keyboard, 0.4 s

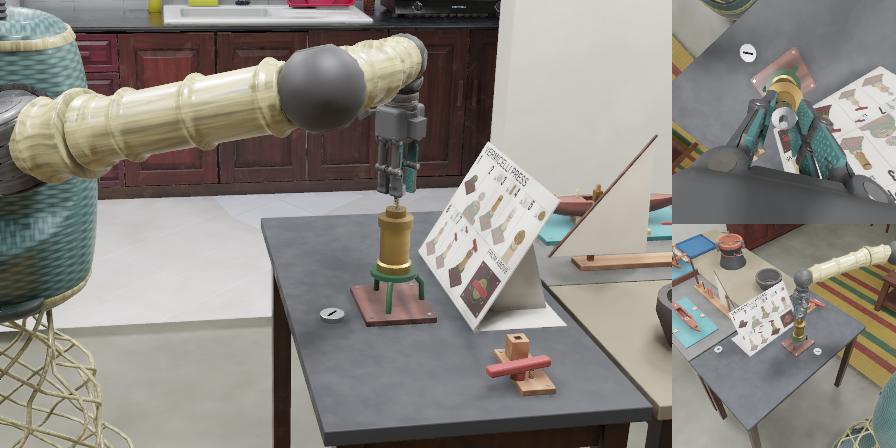R 123 541 1716, 0 100 1, 65 0 76, 28. Camera 791, 1 34 94, 100 -2 0

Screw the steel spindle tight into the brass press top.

> a1 f2 k1 e44 x11
